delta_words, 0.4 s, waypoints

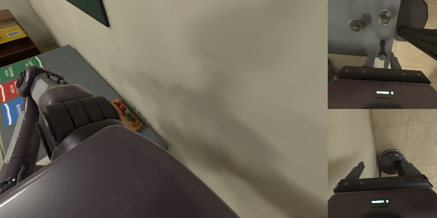R 391 552 -347, 0 100 0, -74 0 -67, 110. L -344 661 21, 0 100 1, 68 0 -73, 40. Base. Head 48 54. Camera 803, 0 81 59, 100 0 0

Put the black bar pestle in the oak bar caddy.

R right 0 tipaway 0 L down 1 near 1 tipnear 1 close 8
